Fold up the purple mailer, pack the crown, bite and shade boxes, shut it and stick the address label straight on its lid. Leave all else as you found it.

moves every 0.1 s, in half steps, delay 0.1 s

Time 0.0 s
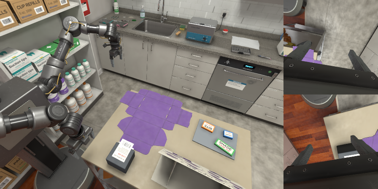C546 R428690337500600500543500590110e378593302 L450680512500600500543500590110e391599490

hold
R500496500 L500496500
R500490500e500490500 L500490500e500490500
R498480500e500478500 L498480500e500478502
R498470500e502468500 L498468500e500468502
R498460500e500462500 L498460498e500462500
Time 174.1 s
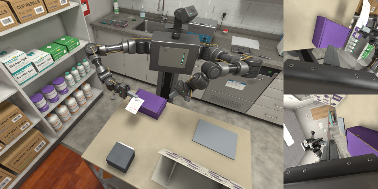C546 R494683418586509450492600505000e406652507 L545677416444579525427438531000e646623420

R536500480500492500500 L504500500 B500500480
R536498480500492500500e513494451 L504500498 B500500481
R534498479500492500500e517488455 L504500498 B500500481
R532500481500492500500e514494457 L504500498 B500500482
R530500483500492500500e512500461 L504500500 B500500483
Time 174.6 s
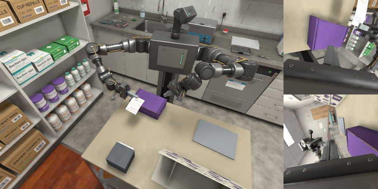C546 R494683418586509450492600505000e408651506 L536677418445579528430438536000e638623415

R530500485500492500500 L504500500500498500500 B500500485
R530500485500494500500 L506500499 B500500486
R528500485500494500500 L506500499 B500500487
R524498486 L506498501 B500500489
R521500488500496502500 L504498500500498500500 B500500490
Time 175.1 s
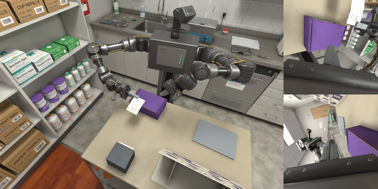C546 R495683417587509451492600505000e409651506 L531677419447579531431438539000e632623411

R519500490500496502500 L504500498 B500500491
R517500490500496500500 L506500499 B500500493
R515500491500496500500 L506500499 B500500495
R513500493500496500500 L506500499500498500500 B500500496
R511498495 L506500499 B500500497
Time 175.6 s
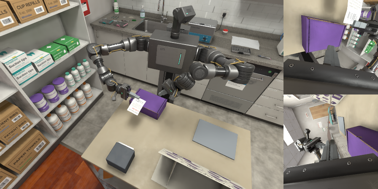C546 R497683417587510452491600505000e411652505 L529677420447579532432438540000e629623409

R508500497 L506500499
R506500497500498500500 L506500499
R506500499 L504500498500498500500
R504498498
hold
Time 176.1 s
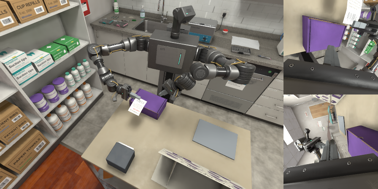C546 R498683416588510453491600505000e412652504 L530677419447579531431438539000e630623409

hold
hold
R506506539502502502500 L481504508
R514514576502504504500 L460510514
R515518592502504504500 L452510519
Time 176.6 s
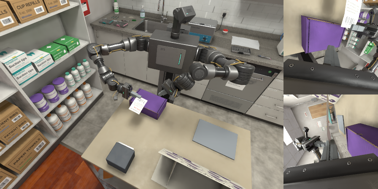C546 R500684421587511452490599505000e411652505 L528677420447579531432438539000e629623409

R515518592502502502500e482502556 L450508521
R523522589502502502500e483504551 L452512517
R534526582 L454512515
R537532574502500502500 L456512516
R532538562 L454512517
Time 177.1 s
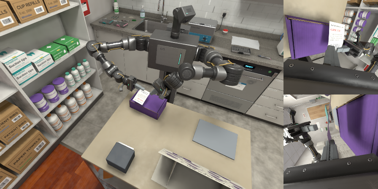C546 R506690444586514450488599507000e406654520 L515680425447579531431439539000e616625408

R520542536 L454514517
R507544513 L456518518
R502542502e504534498 L462528514
R500534500 L469536513
R500518500 L477542510498500502500
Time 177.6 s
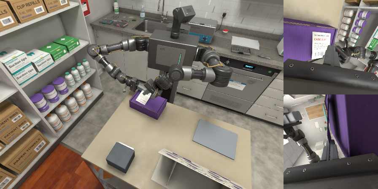C546 R509701451586514450488599507000e406662522 L503686430447579531431439539000e604628408

L483546510
L487548509
R502500500 L491548505500500500500
L496546504
L498544502e494524497
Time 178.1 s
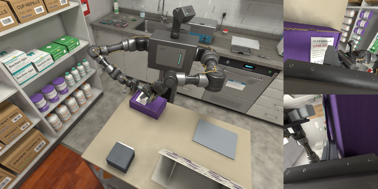C546 R509703451586514450488599507000e406664522 L499699432447579531432439540000e599636408

L500534500e498516498
L502524500
L502512500
L500504500
hold
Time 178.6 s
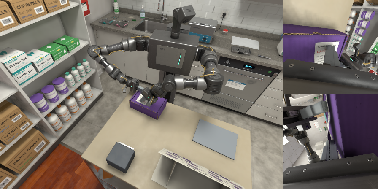C546 R509703451586514450488599507000e406664522 L499705432447579530432438540000e598640407

hold
R500496500500500500513 L500508500
R500494500 L500512500
R502494500 L500512500
R498498502
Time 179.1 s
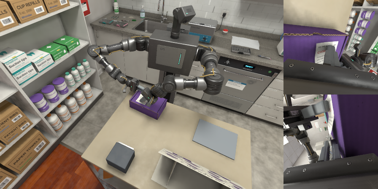C546 R510702451586514450488599507013e406663522 L499706432446579531432438540000e598641407

R483498508
R466496517
R460492522
R460490522
R455478524
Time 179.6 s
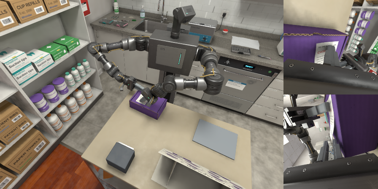C546 R503701455585514450488599507013e405661530 L499706432446578531432438540000e598641407

R449462527 L502508500
R447446529 L504496504
R447436529 L509484513
R449432531 L515482526
R453436529 L521488534
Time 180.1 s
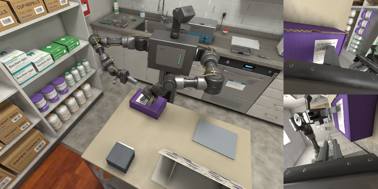C546 R489688463585514450488599507013e404655551 L500704434447579531432438539000e599640407

R470460519 L519500532
R489486505 L514510524
L509518511
L504520502
L502514502
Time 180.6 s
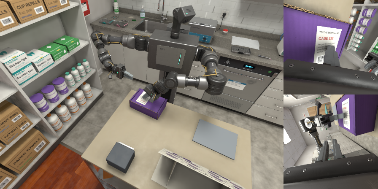C546 R484681466586514450488599507013e405654562 L504705440446579530432438539000e601641406

L502508502
L503496506
L509484515
L515482526
R502498502 L521488534
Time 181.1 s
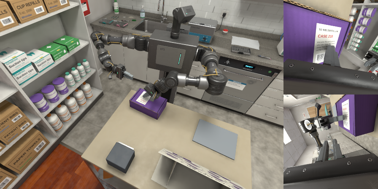C546 R484681466586514450488599507013e405654562 L505703442446579530432438539000e602640406

L519500532e504496500
L513510526e502498500
L507518513
L504520504
L502512500
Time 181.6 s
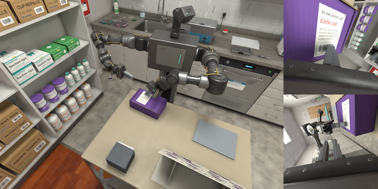C546 R484681466586514450488599507013e405654562 L508705448447579530432439540000e603640406

R500500500
hold
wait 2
R500500500500500500537 L503476494
L503442486
L503422472
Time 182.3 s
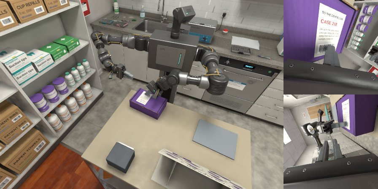C546 R484681466586514450488599507013e405654562 L509704448447579531432438539000e604639406

L506426460
L509430451
R500500498 L509438451
L505462470
hold
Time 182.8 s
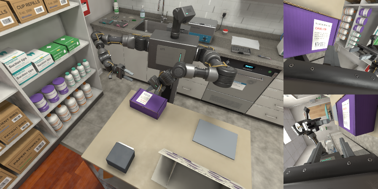C546 R484681466586514450488599507050e405654562 L510684437447579530432439540000e610627408

L498498500
hold
L508500501500500500540
L546492503500500500540
L586482505500500500540e587486499
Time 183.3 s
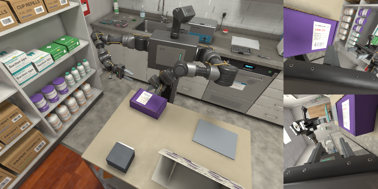C546 R484681466586514450488599507050e405654562 L511683436447579530432439540000e611626408

L606476507500500500540
L610476507500500500539
L608476507
L606476507
R500500500 L604478507e607494531
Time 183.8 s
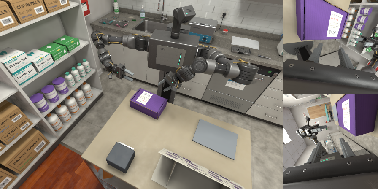C546 R484681466586514450488599507050e405654562 L537677438446579530432438539051e637624409

L608478507e607496539
L608476507e610504543
L600478506e598508546
L562486504e561504532
L522496502
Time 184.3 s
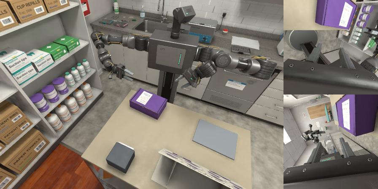C546 R484681466586514450488599507050e405654562 L565671439446579530432438539051e666624420

hold
hold
hold
hold
hold
